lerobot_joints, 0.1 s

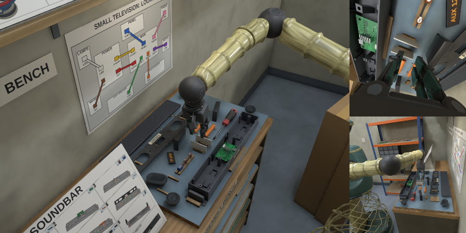R joints 106 39 72 104 97 98 -12, 715 -190 105, -10 -29 -95, 96 -28 -1, 31. Torso joints 571. Base. Camera 631 727 897, 15 -77 -62, -98 -18 -1
{"j1.pos": 105.7, "j2.pos": 39.3, "j3.pos": 72.4, "j4.pos": 103.8, "j5.pos": 97.1, "j6.pos": 97.6, "j7.pos": -11.7, "grip.pos": 28, "t1.pos": 570.5, "forward.pos": 0.0, "left.pos": 0.0, "turn_left.pos": 0.0}

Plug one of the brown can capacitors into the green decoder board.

{"j1.pos": 105.7, "j2.pos": 31.1, "j3.pos": 70.5, "j4.pos": 98.5, "j5.pos": 99.4, "j6.pos": 99.4, "j7.pos": -7.6, "grip.pos": 30, "t1.pos": 571.3, "forward.pos": 0.1, "left.pos": 0.0, "turn_left.pos": 0.0}
